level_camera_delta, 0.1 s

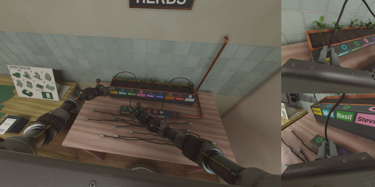R -77 745 455, -54 46 71, 80 0 60, 11. L -239 680 615, 54 46 70, 79 0 -61, 11. Base. Camera 804, 0 78 63, 100 0 0

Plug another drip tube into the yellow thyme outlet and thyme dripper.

R502517501497500497489 L498520500495499503489
